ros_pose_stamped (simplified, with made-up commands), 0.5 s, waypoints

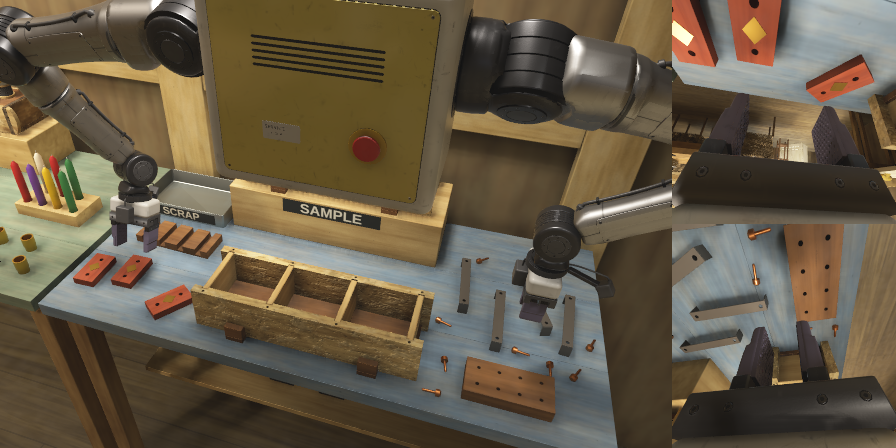R 130 -344 188, 1 0 -100, -100 -1 -1, 27. L 126 509 123, -35 -1 -94, 2 -100 0, 66. Base. Camera -639 -188 888, 77 22 -60, 30 -95 2
right_pose: {position: {x: 0.1299, y: -0.3445, z: 0.1878}, orientation: {x: -0.709, y: 0.705, z: -0.003, w: 0.003}}
right_gripper: {position: 0.0270}
left_pose: {position: {x: 0.1259, y: 0.5088, z: 0.1225}, orientation: {x: 0.984, y: 0.010, z: -0.177, w: 0.003}}
left_gripper: {position: 0.0662}
base: {forward: 0.0000, left: 0.0000, turn_left: 0.000}

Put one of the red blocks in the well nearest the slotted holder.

right_pose: {position: {x: 0.1297, y: -0.3447, z: 0.1879}, orientation: {x: -0.709, y: 0.705, z: -0.003, w: 0.002}}
left_pose: {position: {x: 0.1264, y: 0.5526, z: 0.0693}, orientation: {x: 0.984, y: 0.009, z: -0.175, w: 0.002}}
base: {forward: 0.0000, left: 0.0002, turn_left: 0.000}
